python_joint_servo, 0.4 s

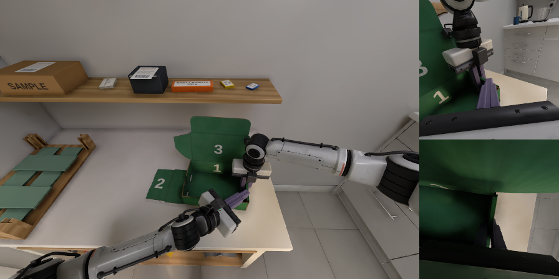R joints 68 31 -93 87 71 -75 65, 471 -145 784, 1 0 -100, -11 -99 0, 9. L joints 21 22 -71 107 -10 -32 42, 411 -127 851, 58 -72 -38, -78 -62 0, 0. Torso joints 402. Base. Head 0 44. Camera 147 2 1376, 72 0 -69, 0 -100 0
right.servo_j([1.185, 0.536, -1.615, 1.515, 1.237, -1.316, 1.137])
right.gripper.move(0.009)
left.servo_j([0.372, 0.391, -1.247, 1.864, -0.178, -0.551, 0.725])
left.gripper.move(0.000)
torso.move(0.402)
base.move(0.000, 0.000, 0.000)
head.move(0.001, 0.766)

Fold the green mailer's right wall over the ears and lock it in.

right.servo_j([1.177, 0.524, -1.622, 1.505, 1.233, -1.310, 1.142])
right.gripper.move(0.000)
left.servo_j([0.482, 0.380, -1.298, 1.947, -0.037, -0.759, 0.696])
torso.move(0.401)
base.move(0.000, 0.000, -0.001)
